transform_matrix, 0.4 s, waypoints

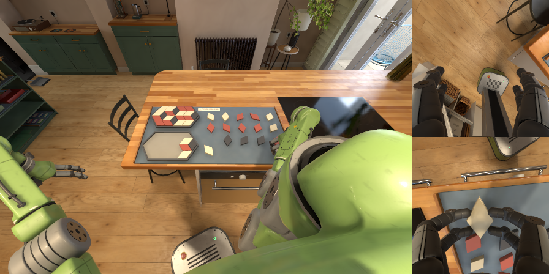R 315 -556 49, 0 0 -100, 48 88 0, 27, tips 18 -22 131, 18 20 131, -18 20 131, -18 -22 131. L 508 380 154, 0 0 -100, 29 -96 0, 126, tips 18 74 147, 18 -74 147, -18 -74 147, -18 74 147. Base. Head -25 53. Camera 101 -33 718, 55 -25 -80, -42 -91 0
right matrix: -0.876 0.482 -0.001 0.315 0.482 0.876 -0.004 -0.556 -0.001 -0.004 -1.000 0.049; gripper: 0.027; thumb: 0.018 -0.022 0.131; index: 0.018 0.020 0.131; middle: -0.018 0.020 0.131; ring: -0.018 -0.022 0.131
left matrix: 0.956 0.293 0.000 0.508 0.293 -0.956 0.002 0.380 0.000 -0.002 -1.000 0.154; gripper: 0.126; thumb: 0.018 0.074 0.147; index: 0.018 -0.074 0.147; middle: -0.018 -0.074 0.147; ring: -0.018 0.074 0.147
base: 0.000 0.000 0.000
head: -0.431 0.918

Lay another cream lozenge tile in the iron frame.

right matrix: -0.775 0.632 0.001 0.358 0.632 0.775 -0.002 -0.462 -0.002 0.000 -1.000 0.061; gripper: 0.012; thumb: 0.018 -0.018 0.128; index: 0.018 0.011 0.127; middle: -0.018 0.011 0.127; ring: -0.018 -0.012 0.127
left matrix: 0.956 0.293 -0.001 0.508 0.293 -0.956 0.000 0.381 -0.001 0.000 -1.000 0.153
